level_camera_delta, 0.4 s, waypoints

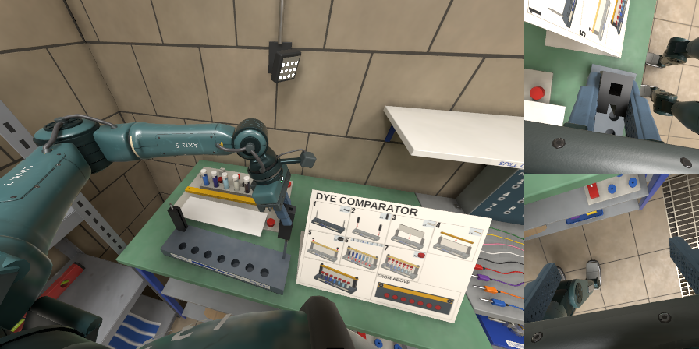R 400 575 -15, 8 94 32, 96 1 -28, 110. L 60 365 285, 38 92 -12, -29 0 -96, 24. Base. Head 15 40. Camera 1439, 0 64 76, 100 0 0

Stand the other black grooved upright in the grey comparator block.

R500500500500499500500 L501516511500502500476 B500500500
